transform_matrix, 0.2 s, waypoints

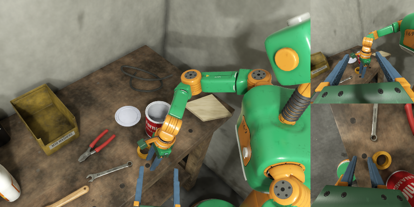R 410 -23 31, 26 8 -96, 38 -93 2, 32. L 385 120 255, -1 -100 -7, -100 1 -1, 80. Camera 400 429 905, 1 -64 -76, -100 -5 3
right matrix: 0.890 0.376 0.257 0.410 0.368 -0.926 0.081 -0.023 0.269 0.022 -0.963 0.031; gripper: 0.032
left matrix: -0.007 -1.000 -0.011 0.385 -0.070 0.011 -0.997 0.120 0.998 -0.006 -0.070 0.255; gripper: 0.080

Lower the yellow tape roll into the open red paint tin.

right matrix: 0.890 0.376 0.258 0.410 0.368 -0.926 0.083 -0.026 0.271 0.021 -0.962 0.019
left matrix: -0.007 -1.000 -0.010 0.382 -0.070 0.011 -0.997 0.120 0.998 -0.006 -0.070 0.256
